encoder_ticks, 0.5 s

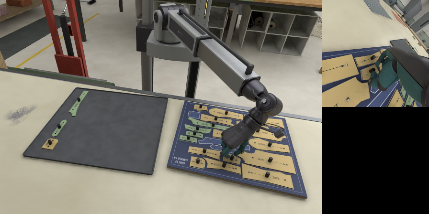R joints -31 85 285 -36 -87 94, 768 312 32, 0 1 -100, 50 -87 -1, 4, tips 18 29 105, 19 65 105, 6 32 76, -8 29 68, -18 31 59. Torso joints 599. Base. Camera 1341 106 685, -78 -8 -62, -14 99 4
1691,3017,285,1633,1060,3123,4,18,29,105,19,65,105,6,32,76,-8,29,68,-18,31,59,599,0,0,2048

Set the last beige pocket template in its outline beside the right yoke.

1762,3020,230,1640,1164,2974,8,18,28,104,18,67,106,7,36,87,-8,30,75,-18,31,69,599,0,0,2048
